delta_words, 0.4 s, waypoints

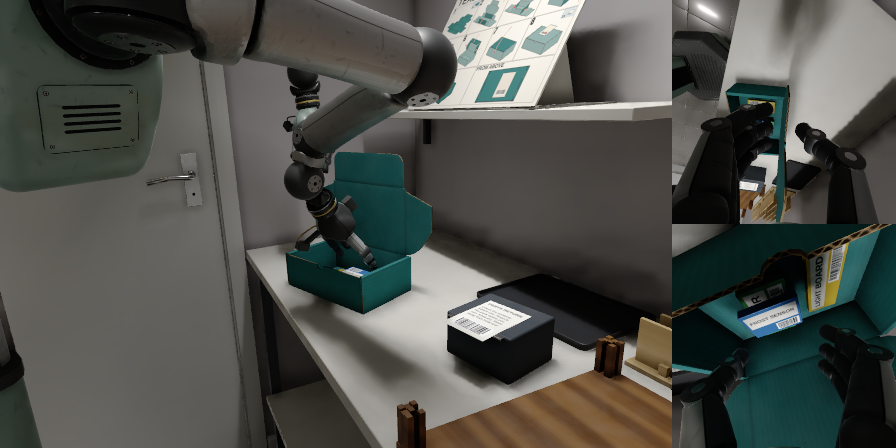R 29 319 933, 42 80 44, -51 -19 84, 82, tips 0 -51 145, 23 48 147, 0 49 147, -23 49 147. L -54 150 1111, 9 99 -9, 72 0 70, 25, tips 0 23 145, 23 -21 147, 0 -20 146, -23 -21 147. Base. Camera 1186, -1 26 97, 100 6 0

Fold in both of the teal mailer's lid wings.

R left 1 up 20 near 2 tipaway 0 close 1t500500500i500500500m500500500r500500500 L right 0 tipaway 0 open 1t500500501i500500500m500500500r500500500 B500500500
